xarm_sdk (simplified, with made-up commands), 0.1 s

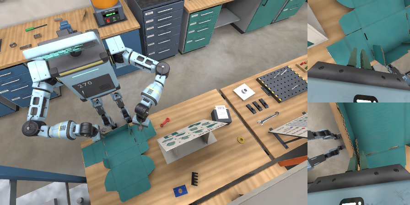R 408 -81 56, 1 20 -98, 100 -7 -1, 7. L 496 195 114, 21 -25 -94, -61 -79 7, 12. Base. Camera 885 180 1151, -47 16 -87, 39 92 -4
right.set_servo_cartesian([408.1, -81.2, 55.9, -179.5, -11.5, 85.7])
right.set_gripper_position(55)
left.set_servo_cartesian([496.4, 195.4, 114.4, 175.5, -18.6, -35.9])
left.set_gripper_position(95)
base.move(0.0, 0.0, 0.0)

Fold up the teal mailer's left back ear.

right.set_servo_cartesian([408.1, -81.3, 56.8, -179.3, -11.8, 85.7])
right.set_gripper_position(0)
left.set_servo_cartesian([513.0, 201.6, 114.2, 172.8, -20.1, -26.5])
left.set_gripper_position(56)
base.move(0.1, -0.1, 0.0)
